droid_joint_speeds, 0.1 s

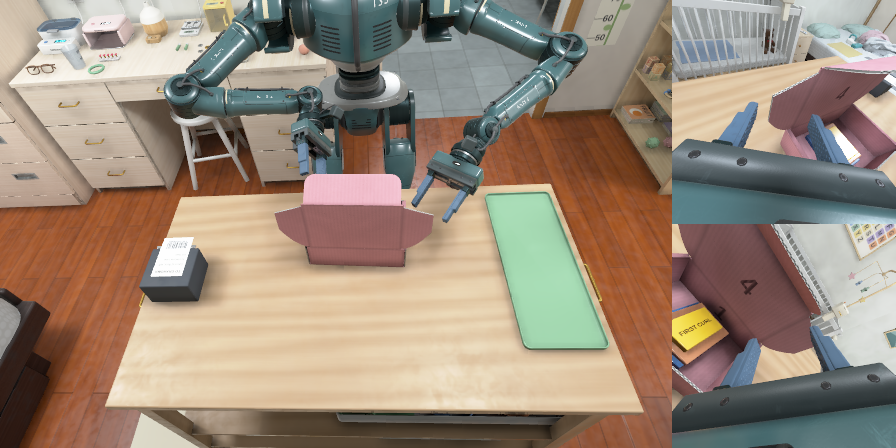R joints 75 41 -103 135 -7 -91 33, 467 -109 208, 95 6 -30, 30 -39 87, 65. L joints 62 60 -80 111 34 -18 40, 557 151 182, 72 -58 -38, -63 -78 -1, 66. Torso joints 433. Base. Camera 1147 20 867, -63 -8 -77, -3 100 -9

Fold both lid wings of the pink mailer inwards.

[0.09, 0.92, 0.18, -0.03, 0.45, 1.53, 0.92, 0.41, 0.02, 0.00, -0.01, 0.00, 0.02, -0.01, -0.01, 0.40, -0.005, 0.000, 0.000, 0.00]
